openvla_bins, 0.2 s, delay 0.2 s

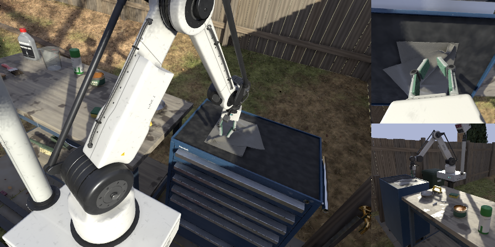R 185 47 1029, -11 79 61, -96 -24 14, 22. Base. Camera 1669, 11 -79 -61

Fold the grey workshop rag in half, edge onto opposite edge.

149 131 129 125 150 145 45 128 128 128
